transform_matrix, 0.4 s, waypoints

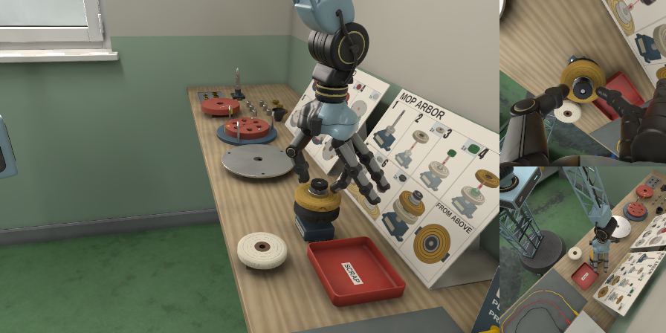R 698 -180 987, 0 1 -100, 33 -94 -1, 48, tips 0 -37 176, 30 125 157, 0 35 178, -30 122 159. Base. Camera 137 -635 1372, 56 69 -45, 78 -62 2
matrix: 0.945 0.328 -0.002 0.698 0.328 -0.945 0.007 -0.180 0.001 -0.008 -1.000 0.987; gripper: 0.048; thumb: 0.000 -0.037 0.176; index: 0.030 0.125 0.157; middle: 0.000 0.035 0.178; ring: -0.030 0.122 0.159
base: 0.000 0.000 0.000

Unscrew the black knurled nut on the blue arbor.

matrix: 0.836 -0.549 -0.003 0.699 -0.549 -0.836 -0.001 -0.180 -0.002 0.002 -1.000 0.987; thumb: 0.000 -0.036 0.176; ring: -0.030 0.126 0.156
